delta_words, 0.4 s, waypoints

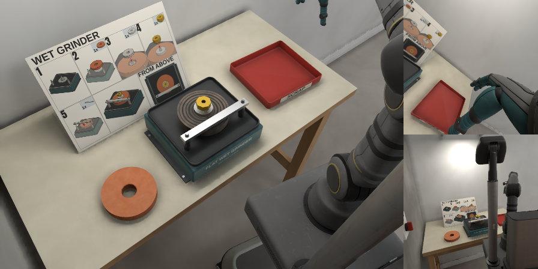R 285 526 764, 0 100 0, -42 0 91, 81, tips 13 -10 103, 19 89 104, 4 89 105. Base. Camera 881, 1 81 58, 100 -2 0

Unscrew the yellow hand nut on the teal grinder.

R left 10 down 3 away 6 cw 2 close 6t500507501i501490501m501493500 B500500500
